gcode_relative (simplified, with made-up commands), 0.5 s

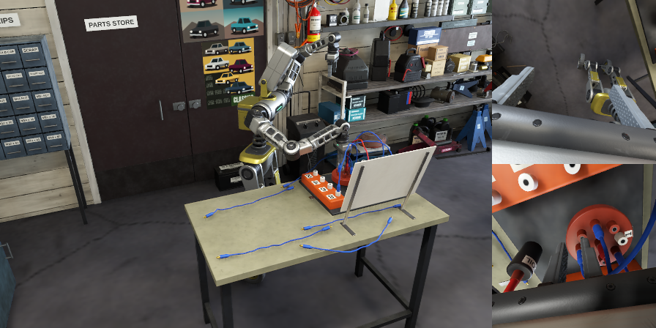R 529 -153 176, 6 3 -100, -64 76 -2, 21. L 325 360 520, 0 0 -100, 0 -100 0, 110. Base. Camera 904 -2089 1151, -39 80 -45, 91 42 -4

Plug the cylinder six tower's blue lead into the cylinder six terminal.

T1 G91 G1 X-34.4 Y-28.3 Z4.3 A-11.8 B14.2 C-1.6 S20.5
